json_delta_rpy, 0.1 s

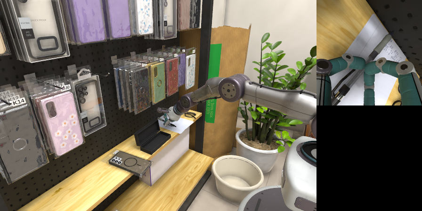R 703 -126 31, 68 -13 -72, 18 -92 34, 3, tips 0 -13 111, 0 0 109, -10 6 111. Camera 161 634 540, 56 -72 -41, -80 -60 -3

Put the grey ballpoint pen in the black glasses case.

{"arm": {"position": {"x": -9.2, "y": 9.3, "z": 6.8}, "rotation": {"roll": 1.7, "pitch": 0.1, "yaw": -1.5}, "grip": 0.00}}
